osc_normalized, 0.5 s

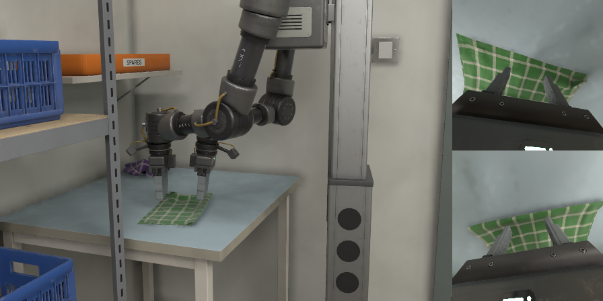R 310 20 830, 12 1 -99, -10 100 0, 69. L 430 39 829, -2 0 -100, 13 -99 0, 69. Base. Camera -79 1489 1236, 21 -96 -18, -98 -21 -1

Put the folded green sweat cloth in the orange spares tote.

[-0.008, 0.018, -0.009, -0.005, 0.003, 0.008, -0.26, -0.002, -0.009, -0.009, 0.004, -0.003, -0.023, -0.25, 0.000, 0.000, 0.000]
